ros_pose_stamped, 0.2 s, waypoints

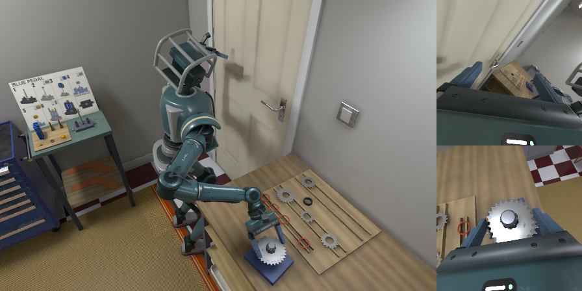R 191 -694 98, 17 -69 -71, -97 -25 1, 97. L 286 310 409, 60 -80 -7, -71 -57 42, 110. Base. Camera -132 -1156 1063, 20 73 -66, 96 -27 -1
right_pose: {position: {x: 0.1906, y: -0.6940, z: 0.0981}, orientation: {x: 0.732, y: -0.563, z: 0.300, w: 0.239}}
right_gripper: {position: 0.0972}
left_pose: {position: {x: 0.2857, y: 0.3097, z: 0.4093}, orientation: {x: 0.709, y: -0.179, z: 0.530, w: 0.430}}
left_gripper: {position: 0.1100}
base: {forward: 0.0000, left: 0.0000, turn_left: 0.000}

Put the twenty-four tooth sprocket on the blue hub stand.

right_gripper: {position: 0.1100}
left_pose: {position: {x: 0.2856, y: 0.3098, z: 0.4093}, orientation: {x: 0.709, y: -0.179, z: 0.530, w: 0.430}}
base: {forward: -0.0001, left: 0.0000, turn_left: 0.000}
